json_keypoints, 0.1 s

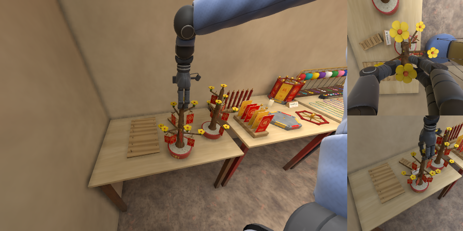R 657 -177 395, 0 1 -100, -99 10 0, 14, tips 0 -21 176, 15 17 178, -15 14 178. Base. Head -12 37. Camera 140 -22 727, 78 -17 -60, -21 -98 0
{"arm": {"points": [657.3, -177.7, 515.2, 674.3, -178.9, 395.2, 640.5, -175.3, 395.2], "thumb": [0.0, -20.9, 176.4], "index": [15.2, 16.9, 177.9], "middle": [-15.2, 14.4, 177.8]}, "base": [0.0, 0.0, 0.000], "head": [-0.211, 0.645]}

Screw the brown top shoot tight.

{"arm": {"points": [658.2, -179.3, 515.0, 666.8, -184.3, 395.0, 649.5, -174.3, 395.0], "thumb": [0.0, -10.8, 172.8], "index": [15.2, 11.0, 176.0], "middle": [-15.2, 8.0, 175.5]}, "head": [-0.209, 0.645]}
